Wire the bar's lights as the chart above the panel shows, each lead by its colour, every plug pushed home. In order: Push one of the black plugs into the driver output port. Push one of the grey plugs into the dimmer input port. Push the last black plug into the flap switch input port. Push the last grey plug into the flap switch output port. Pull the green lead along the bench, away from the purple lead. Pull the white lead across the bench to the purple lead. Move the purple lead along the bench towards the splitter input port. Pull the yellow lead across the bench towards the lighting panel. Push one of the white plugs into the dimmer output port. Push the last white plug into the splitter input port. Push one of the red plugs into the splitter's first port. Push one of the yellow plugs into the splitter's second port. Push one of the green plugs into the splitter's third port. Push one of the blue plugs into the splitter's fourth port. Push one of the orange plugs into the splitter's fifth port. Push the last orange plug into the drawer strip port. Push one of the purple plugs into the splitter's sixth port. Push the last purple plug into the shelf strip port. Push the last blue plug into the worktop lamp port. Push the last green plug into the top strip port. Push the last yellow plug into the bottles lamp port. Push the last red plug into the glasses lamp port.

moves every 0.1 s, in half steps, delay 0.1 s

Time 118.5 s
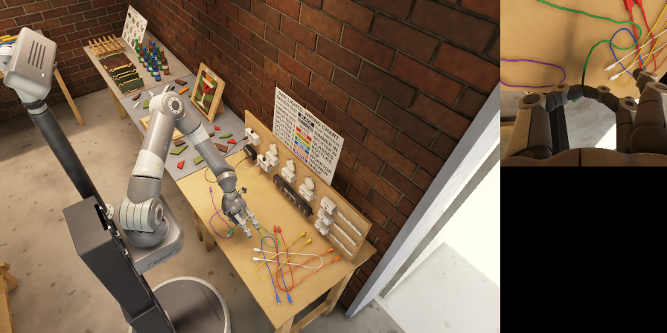C548 R490837454518595475580471447000t500488659i530594676m500506661r470595676e434682480

R506530477507474514500e612486451
R511546480506484518500e611512456
R512558485505494520500e606534466
R514566485503500521500e593550475
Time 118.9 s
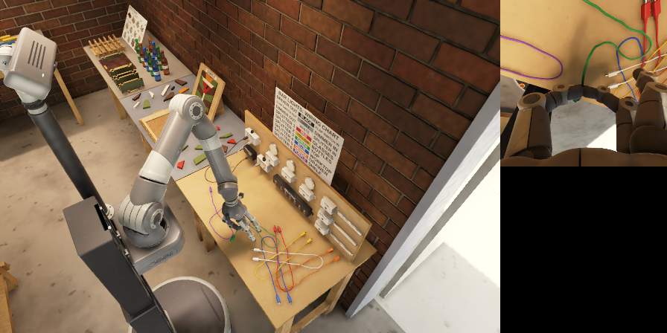C548 R491845450511598482590483460000t500488659i530594676m500506661r470595676e457685472

R514566485503500521500e582556478
R512560487503500519500t500512493i500505498m500480487r500504498e567554482
R511550488504500516500t500493505i500517491m500504503r500516491
R506532493501500511500t500475511i500519489m500530511r500523486
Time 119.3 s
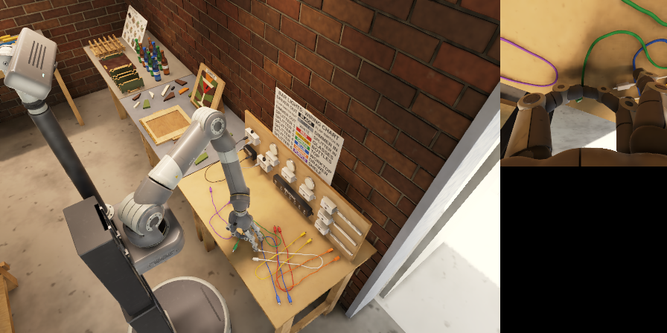C548 R493859447496599483592497460000t500487659i530597675m500506661r470597675e472697468

Rt500467511i500521487m500538512r500520487
R502490499i500518486r500514490
R500468500t500482504i500516487m500517503r500509493
R500454500t500492501i500506494
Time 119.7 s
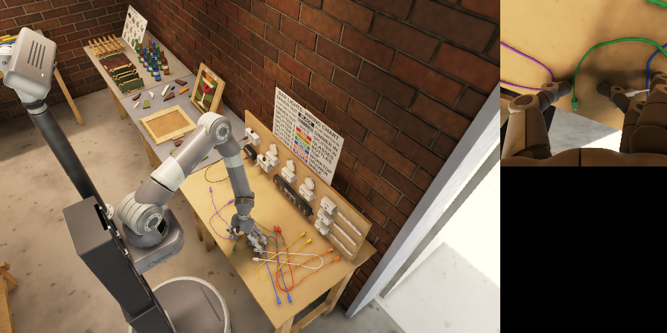C548 R494859446493598483592500460059t500459671i530622659m500541674r470621660e471696468

R500444500t500498499i500501500m500501500
R498442499i500498502
R500442500
R500446500500500500500
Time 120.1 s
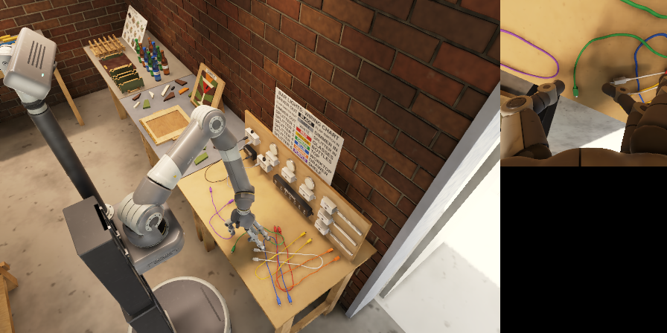C548 R494847446493598484592500460067t500454671i530625656m500544674r470625657e465685467

R498454499
R500472500
hold
R500500500
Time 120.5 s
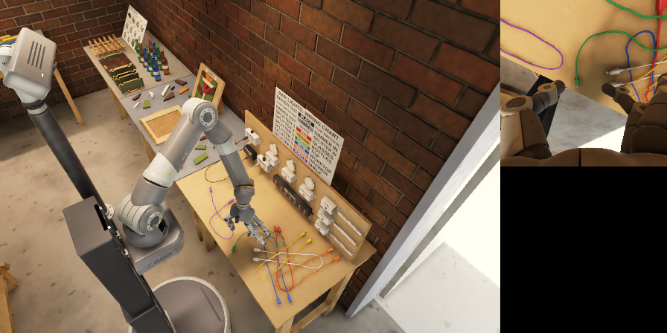C548 R494839446494599484592499460066t500454671i530625657m500544674r470625657e461680466

R500500500
Rt500501498m500498497
R505496497498508501500t500506493m500490486
R512490495496516501500t500512487m500488487
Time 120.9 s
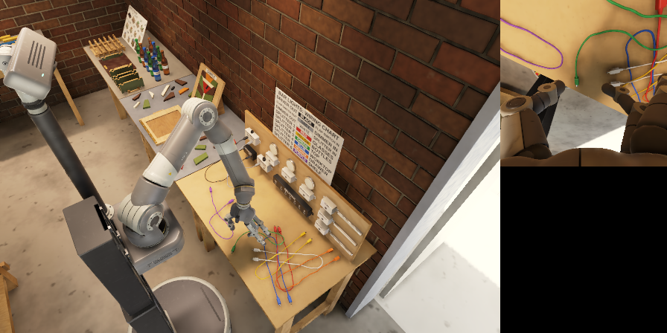C548 R494839446493598484591500459063t500455670i530625657m500542672r470625657e460680466

R519486490493528502500t500511489m500489491
R526486486491540504500m500490498
R532490481489548503500t500503497m500494499
R534496482488550505500t500502500m500495500
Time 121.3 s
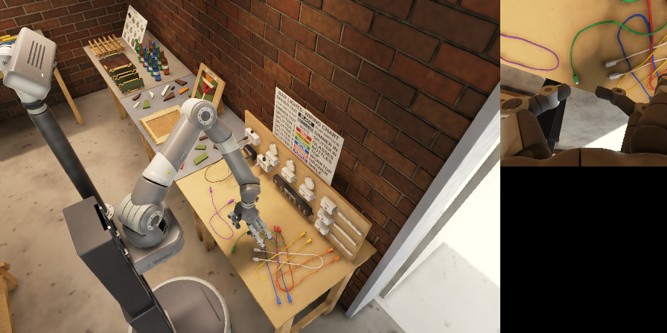C548 R498836444487597481578498438036t500468658i530625657m500527660r470625657e460684469

R534502482488552507500t500503501m500497500
R534506482490552508500t500505502
R534510480490550508500t500505500i500499501m500497499r500499500
R534510480491550510500t500501500i500500501m500499500r500499500
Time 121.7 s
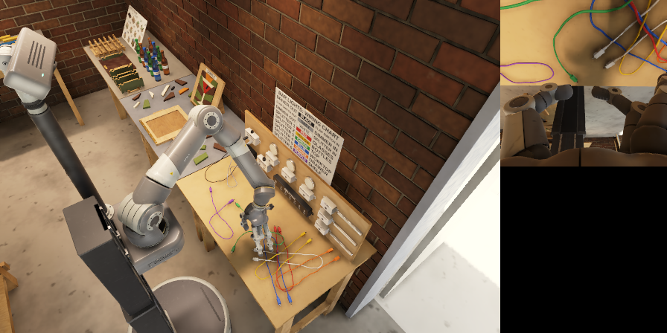C548 R505837440474594480548495413028t500472658i530625657m500523660r470625657e469692469

R532510481493550511500t500501499m500496498
R532514479495550511500t500506497i500495504m500488495r500496503
R532534479496546509500t500500501i500499500m500500501r500501499
R530556481497540510500t500501501i500503497m500505502r500502499
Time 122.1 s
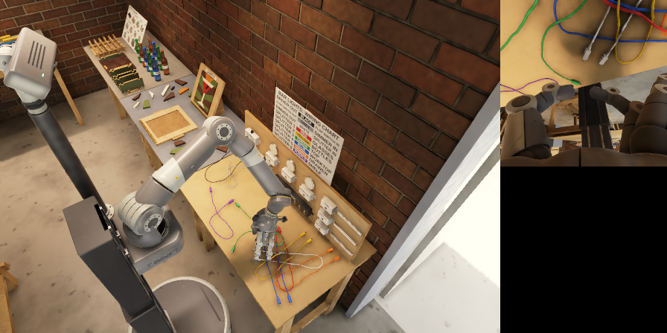C548 R512840435460591487513492401017t500475656i530620661m500516657r470622659e481702462

R522560487498528508500i500505496m500507503r500502499
R515550491499516504500i500505496r500501500
R505530497i500504496
R501512498501502498500i500502498
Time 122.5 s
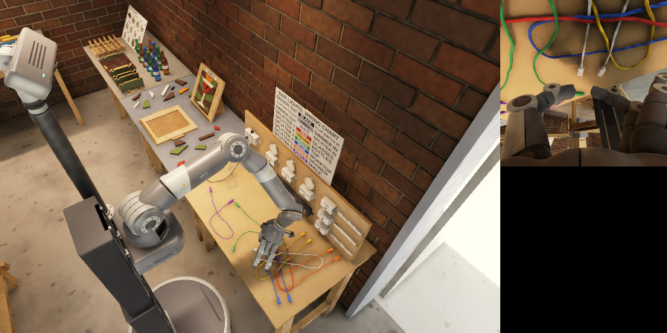C548 R516851433453588493495490401024t500475658i530623659m500522660r470625657e489714457

Ri500502498
Ri500504496
Rr500501499
hold
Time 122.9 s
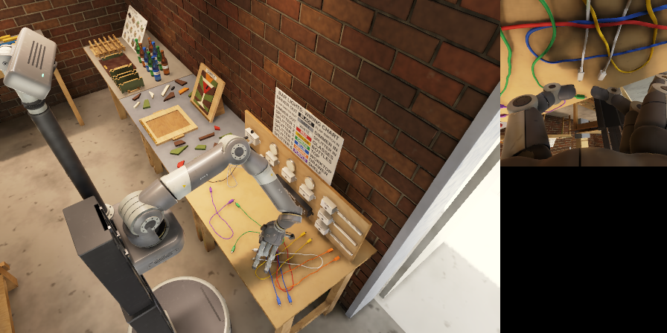C548 R516852433454589494494490401024t500475658i530622659m500522660r470623658e489714457

hold
R496510499500504500500r500502498
R490526499500510500500
R489536501500512500500
R491536502500508500500
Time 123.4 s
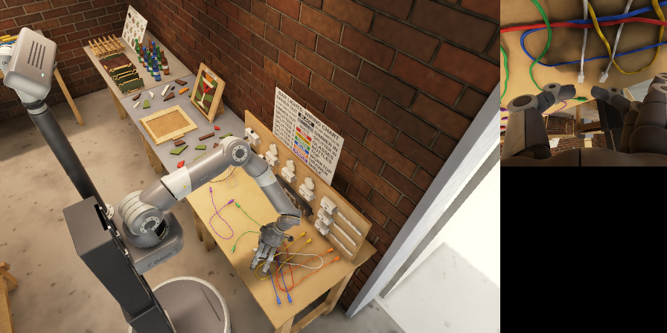C548 R515857433454589496488490401024t500475658i530622659m500522660r470623659e491717456

R496532501502504501500
R498526499
R500516500
hold
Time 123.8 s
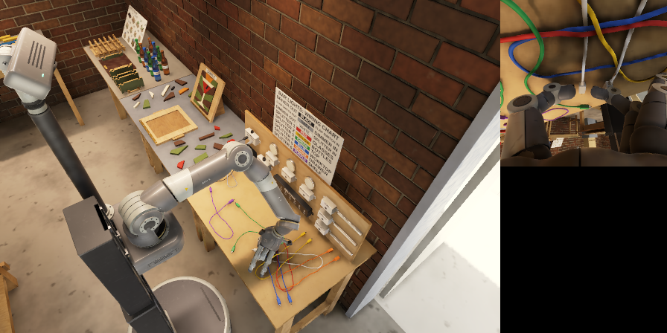C548 R514862433453588498487491401024t500475658i530622659m500522660r470623659e492721455

hold
Rt500502500i500502498m500498500r500502498
Rt500505500m500495500
hold
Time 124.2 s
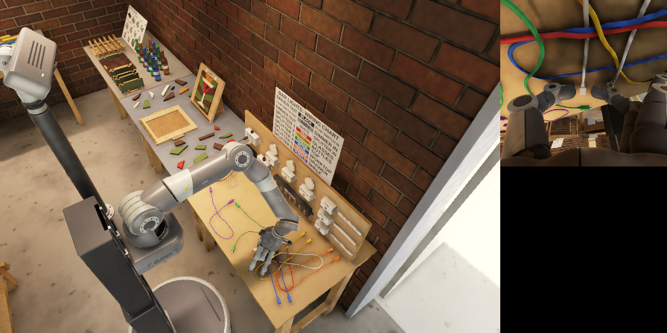C548 R514862433453589498487491401021t500477658i530621660m500520660r470622659e492721455

R500500500t500504500i500503497m500495500
Rt500503500m500495500
Rt500503500m500495500
Rt500504500m500495500
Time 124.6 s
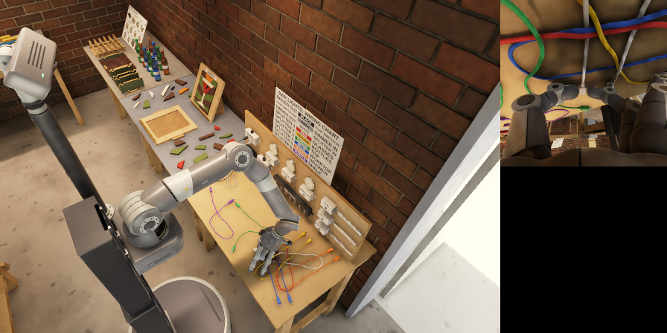C548 R514862433454589498487491401010t500481658i530621661m500514660r470622659e492721455

Rt500504500m500495500
Rt500500499m500498499
Rt500505496i500502498m500490494r500500499
Rt500503497i500499500m500493495r500498502
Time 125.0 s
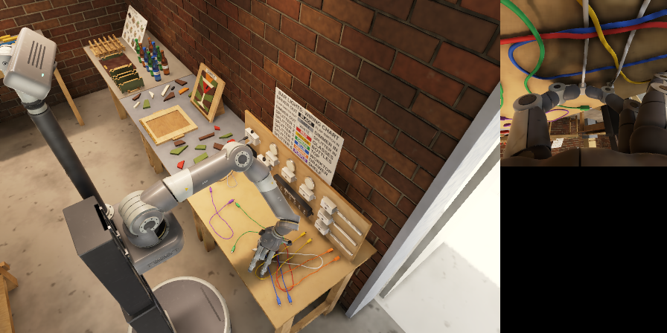C548 R514862433454589498487491401006t500482658i530620661m500512660r470621660e492721455

Rt500503499m500495498
Ri500501499
Rt500504498m500494497r500500499
Rt500505498i500504497m500493497
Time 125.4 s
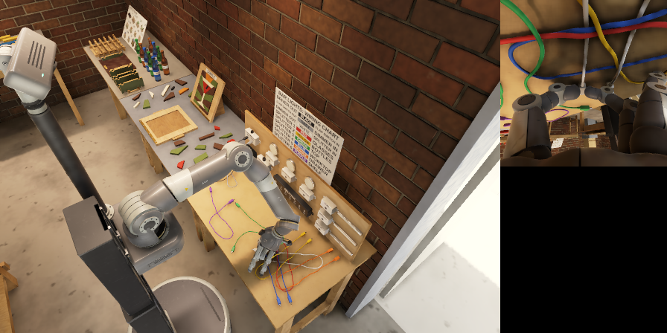C548 R514862433454589498487491401006t500482658i530615665m500512660r470618663e492721455

Ri500503497
R500488500i500502498m500491496r500502498
R500468500t500506497m500490495
R500448500500502500500t500507496i500495503m500489494r500504497
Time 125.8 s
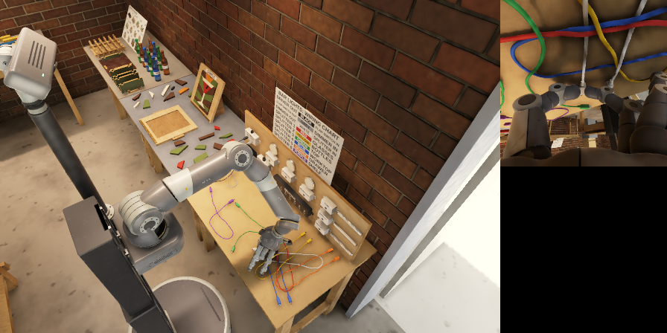C548 R514859433454589498487491401005t500482658i530617663m500511660r470613667e491718455

R501436498499504502500t500508496i500492505r500502498
R505422497500508506500i500492505m500488494r500499500
R509406496502514509500t500509496i500492505m500487493r500498501
R512392493505522514500t500509495i500493504m500486492
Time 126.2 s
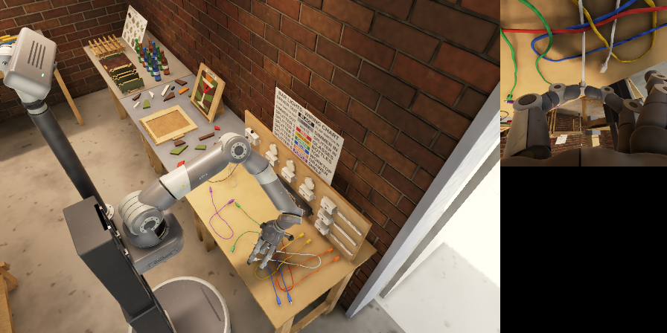C548 R515842433451587502480491402005t500483658i530608669m500511660r470607671e490705453

R514382493506526516500i500494504
R517376492508528517500t500510494i500495503m500485491
R516376494508528517500i500498501m500484490r500507496
R514376493510528517500t500511494i500501500r500507495
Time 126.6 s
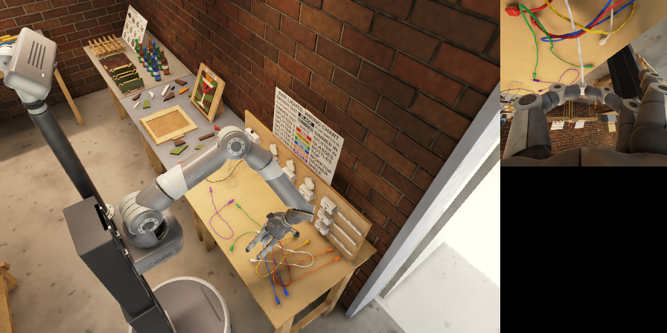C548 R518815432444581517461492408005t500483658i530602673m500511660r470607671e490689441

R515376491510528517500t500511493m500483489
R517376492510528517500t500512493m500482489r500501499
R516378494512528516500i500499500m500482488r500497502
R514378493514528516500
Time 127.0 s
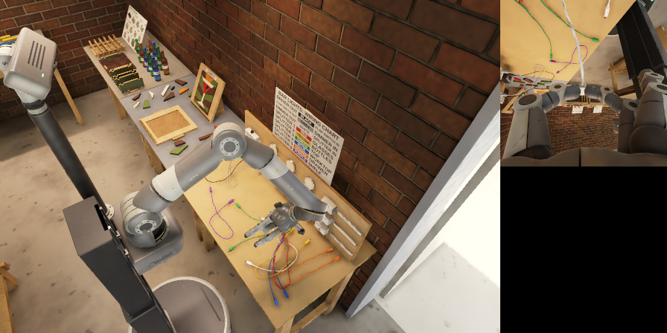C548 R522788431442574535443494418005t500483659i530603672m500511660r470611668e487676428

R514376493514528516500t500513491i500499500m500480487r500496502
R514376493515528514500
R514376493515528512500t500514491i500498501m500479486r500497502
R512376493515526512500r500495503
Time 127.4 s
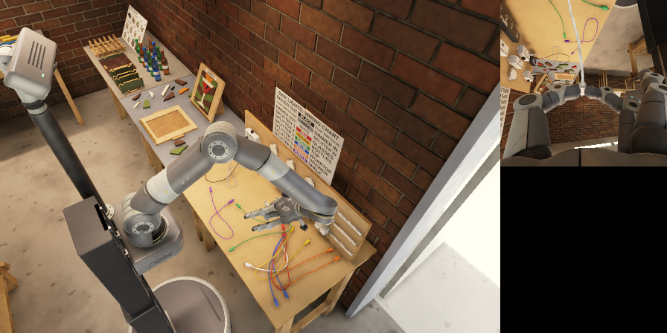C548 R525761430445564553427495431005t500483659i530602672m500511660r470606671e481664414

R512376493518526511500t500515490i500497502m500478485
R514376493518528511500
R514376493518528511500t500516489i500497501m500477484r500497501
R512376493518528509500
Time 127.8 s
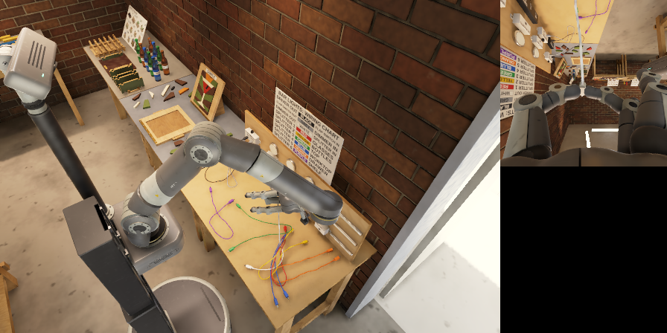C548 R528733429454554570415496447005t500483659i530599674m500511660r470601673e472655402

R512378495519528507500t500517489i500497501m500475483r500496502
R512376495519526507500i500498501r500496502
R514376495519526505500
R514376495519528505500
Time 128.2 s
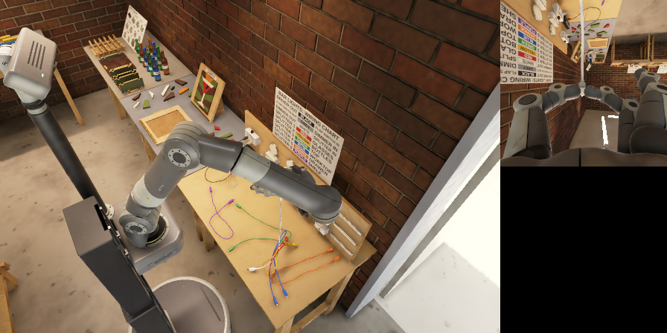C548 R530706428468543585406498466005t500483659i530596675m500511660r470597675e461648394

R511376497520528503500t500517488i500499501r500498501
R511378497520526503500
R511384497518526503500
R509404498516520500500
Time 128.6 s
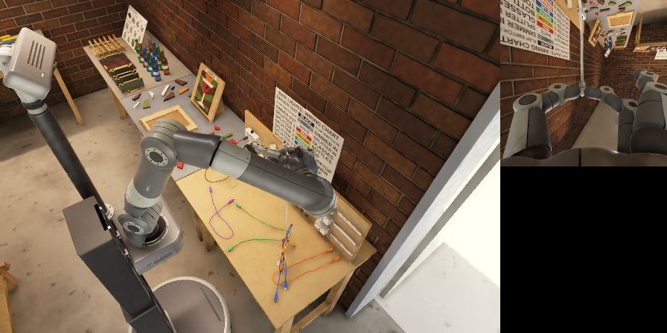C548 R533680427486531594401499485005t500483659i530595676m500511660r470595676e450642391

R506432500513514499500
R504462499506508500500
hold
hold
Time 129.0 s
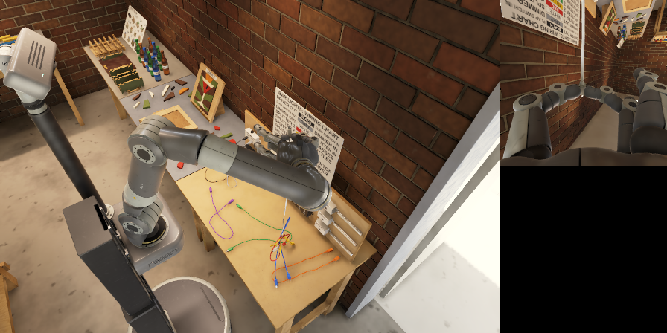C548 R534670427492527596400500492005t500483659i530595676m500511660r470595676e446641391

R500500500502500501500
R500500500
hold
hold
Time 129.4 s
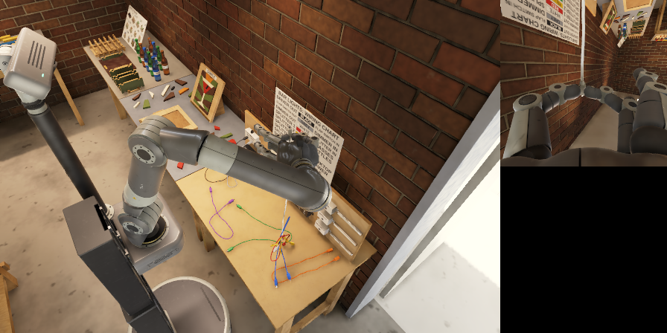C548 R534670427492526596400500492005t500483659i530595676m500511660r470595676e446641391

hold
hold
hold
hold
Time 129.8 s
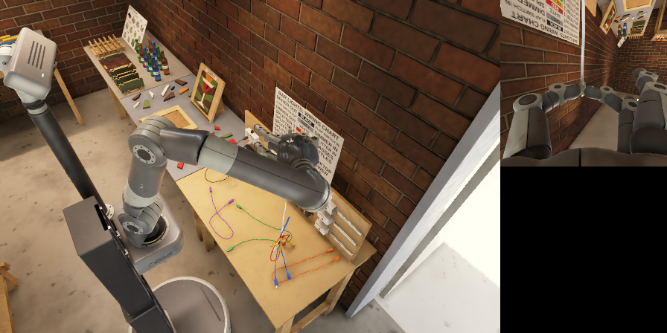C548 R534670427492526596400500492005t500483659i530595676m500511660r470595676e446641391

Rt500518487i500499500m500476484r500499500
R500502500
R496518499
R495540497
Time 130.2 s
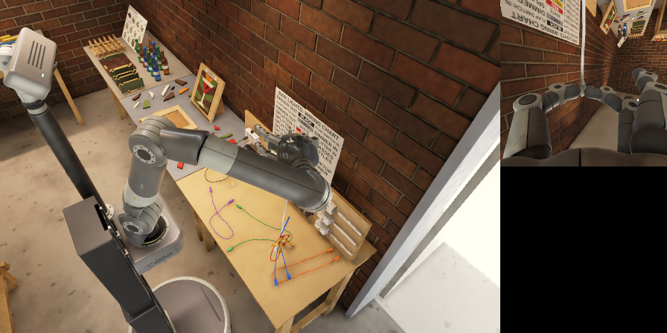C548 R534672427492526596400500492005t500483659i530594676m500511660r470594676e446641391

R491560496
R491574496
R489580495
R489580493
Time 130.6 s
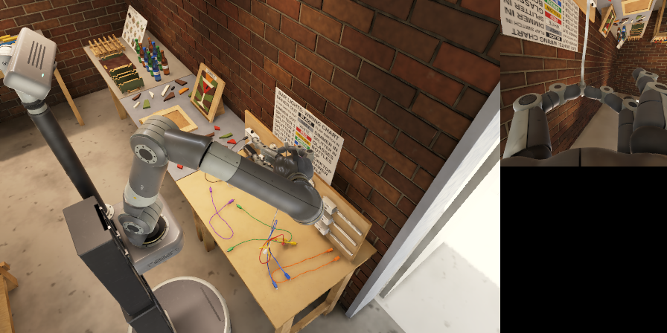C548 R532687426492525596400500492005t500483659i530594676m500511660r470594676e448642391

R487580495
R487580495e520508509
R487580495
R489580495498500499500
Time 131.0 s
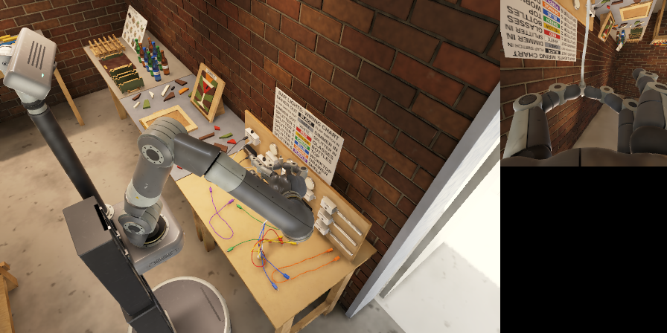C548 R529705425492525597400500492005t500483659i530594676m500511660r470594676e453644392

R489580493
R489578493
R491566496
R492548498
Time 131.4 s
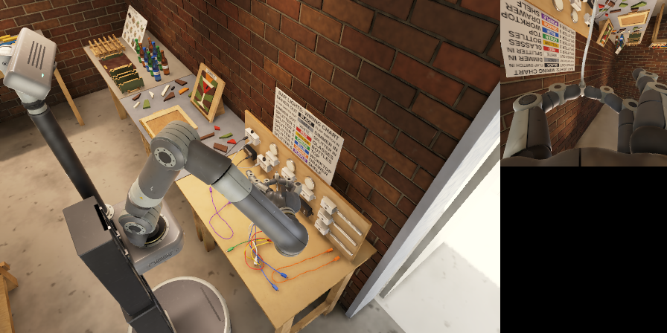C548 R527722424493525597400500492005t500483659i530594676m500511660r470594676e459647392

R494526498
R498508499t500517487m500478486
Rt500516488m500480488r500499500
Rt500512491i500497501m500486492r500497501
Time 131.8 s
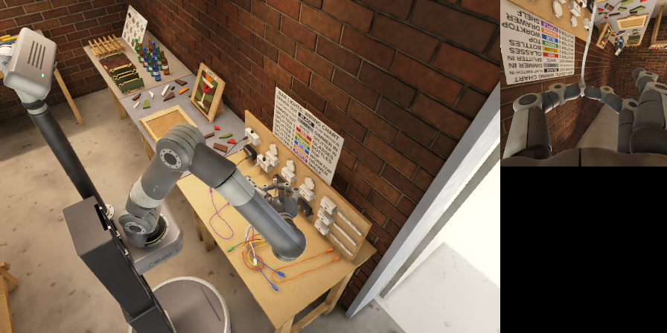C548 R526725424493526596400500492005t500483659i530594676m500511660r470594676e461648392

Rt500509493m500490495
Ri500499501r500500501
Ri500501500m500489494r500501500
hold
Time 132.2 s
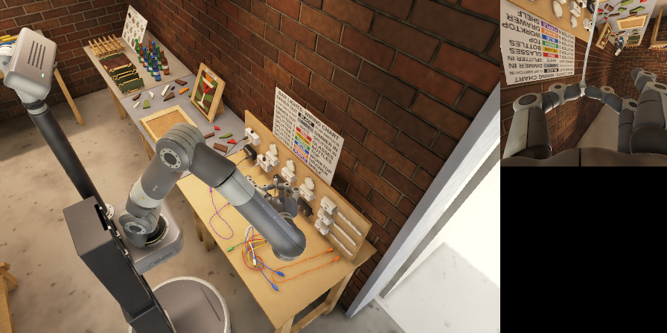C548 R526725424493526596400500492005t500484657i530593677m500512662r470593677e461648392

hold
hold
Rt500507496i500501499m500487492r500501499
hold
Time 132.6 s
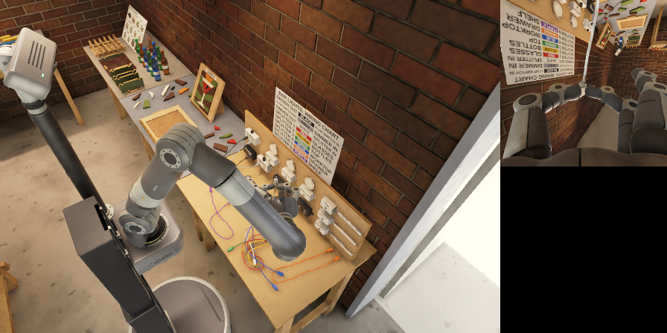C548 R526725424493526596400500492005t500484656i530593677m500512663r470593677e461648392

hold
hold
hold
R485510519
R469520541t500506497i500501500m500486490r500501500
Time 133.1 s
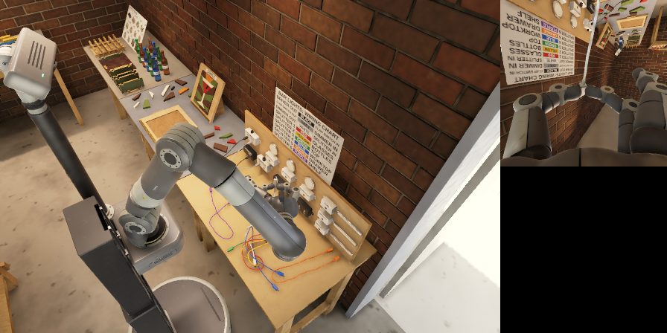C548 R526725424493526596400500492005t500484656i530594676m500512663r470594676e460647393

R451530568498498499500
R438540587496496499500t500508496m500483488
R432546596496496501500t500509496m500481486
R429546597498496501500t500511495m500478484
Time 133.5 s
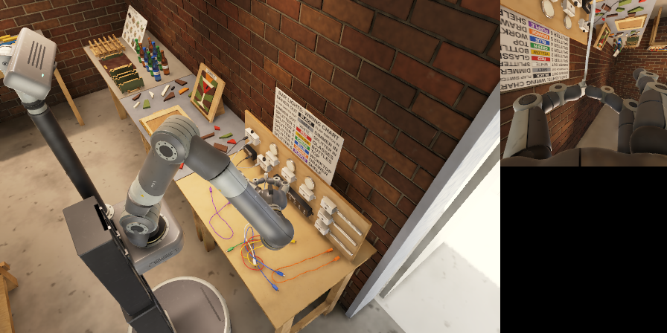C548 R515733440491527596400500491005t500484656i530595676m500512662r470595676e455644400

R427544597498496499500t500512494m500476482
R427544597496496499500t500514493m500473480
R429546597496496499500t500514492m500472478
R431546598496496499500
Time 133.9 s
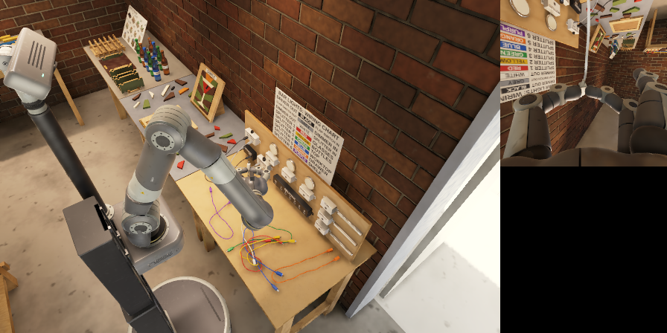C548 R499743462488528595401500488005t500485657i530595676m500512663r470595676e451643407

R432542596496496501500
R432534594
R433528592498498499500
R433524592496496499500
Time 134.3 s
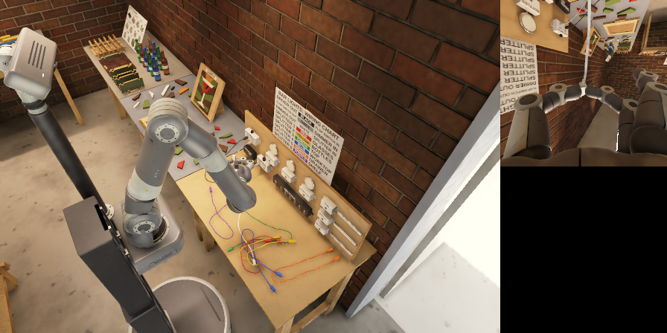C548 R484752483486530594401500485005t500485657i530595676m500512663r470595676e449643414

R438516589e480500538
R440510586498498499500
R441506584498498499500t500513493m500472477
R443502582498498499500
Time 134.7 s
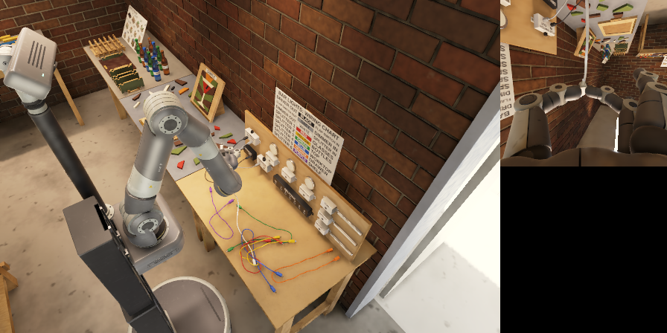C548 R469756503483532593402500482005t500485657i530595676m500512663r470595676e445643422

R446498579500498500500
R449494578500498500500
R449494576500498500500
R449492576500498500500
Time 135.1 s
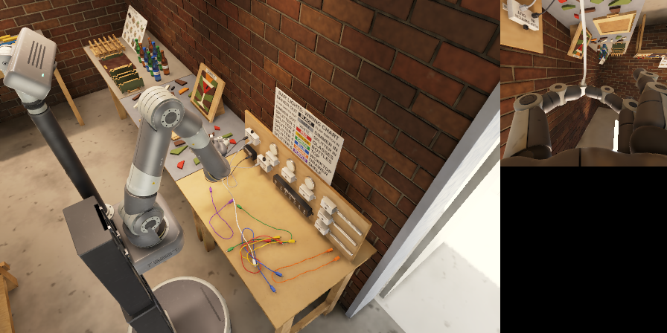C548 R457756520481532593402500480005t500484658i530595676m500512662r470595676e441643428

R451492576500498500500
R449492576498498499500t500517489m500475481
R449492576498498499500t500519486m500485493
R449492576500498500500t500519488
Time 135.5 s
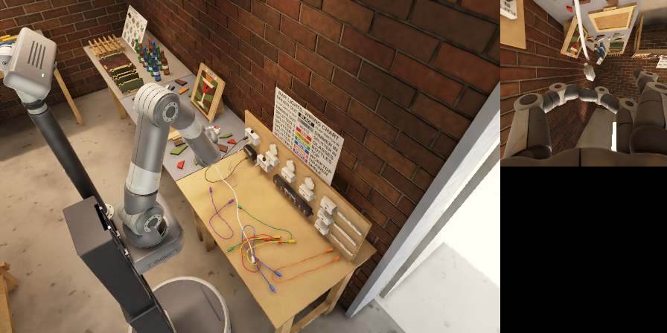C548 R446755536479534592402500478000t500483659i530595676m500502652r470595676e438644433

R449492576500498500500t500518488m500484493
R452492574500498500500m500483491
R459494562500498500500t500518487m500482490
R469494546
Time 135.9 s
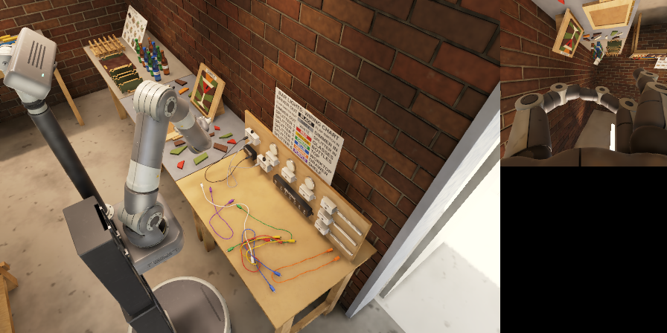C548 R434754552477534591403500476000t500484660i530595676m500502654r470595676e435646440

R488496524500500500500t500517488i500497501m500483491r500497501
Rt500514491i500491504m500488495r500491504
Rt500510493m500493498
R501500498t500508494i500493503m500497500r500493503
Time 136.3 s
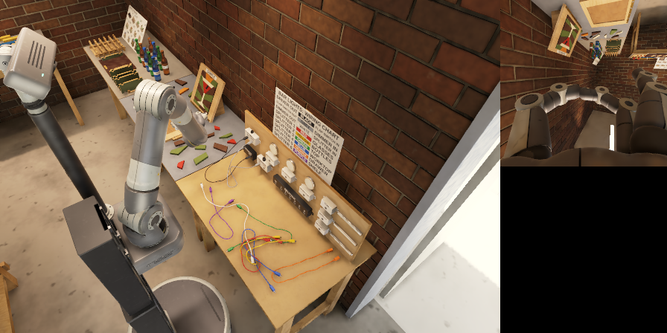C548 R432754557477534591403500475000t500484660i530590678m500502655r470590678e435647441

R507512487494496498500t500504495i500505498m500502501r500505498
R516526469488492497500t500496498i500520491m500512504r500520491
R528542449483486495500t500490499i500528485m500520505r500529485
R536558433477482492500t500489500i500522487m500518504r500522487
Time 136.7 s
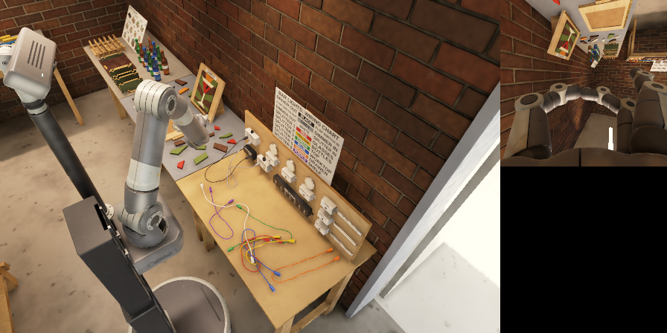C548 R434758552474540588404500471003t500483658i530599675m500509657r470600675e437647440

R540564426474480489500t500493500i500516489r500514490
R542566424474480489500i500513490r500510492
R542568424472478489500m500501500r500509492
R541570424472478489500
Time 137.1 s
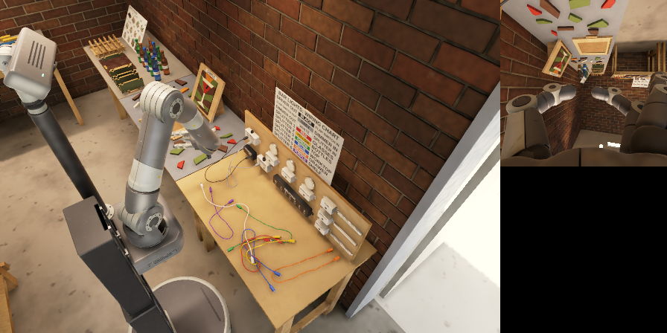C548 R442772535466557575409501458026t500475658i530621660m500524660r470620661e442648439

R541570424472480487500i500502498m500499500
R541568424473480485500t500501500
R541568424473478483500
R539570423475478483500r500501500
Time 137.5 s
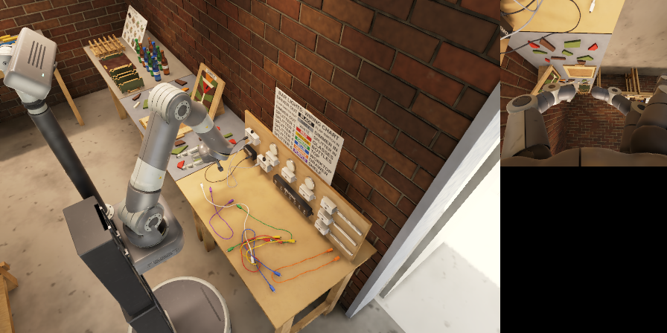C548 R451788518462574556417501444025t500475658i530624657m500523660r470624657e446651442

R538570425476480481500
R538570425476480479500
R537570423476478479500
R539570423476480479500e498524541
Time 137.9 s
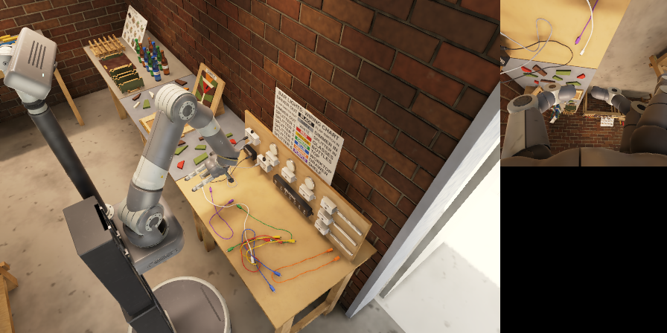C548 R459803501466586537428501431024t500475658i530625657m500523660r470625657e449656447

R538568427479480478500e496526540
R533564430481480478500e501526535
R525552443484484481500
R518536461489490487500
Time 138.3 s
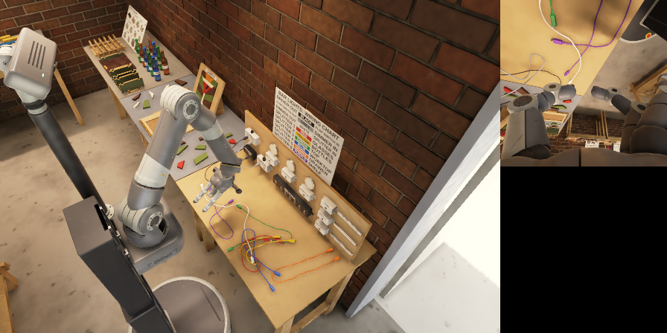C548 R467818485475595520439500421024t500475658i530625657m500523660r470625657e451661454

R509520480492496492500
hold
hold
hold
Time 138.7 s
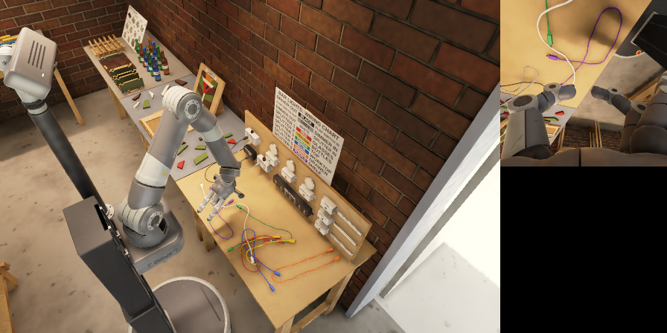C548 R469821481479597515441500419024t500475658i530625657m500523660r470625657e450662456

hold
R509510496501510498500
R520520495501522498500
R533530492499536498500
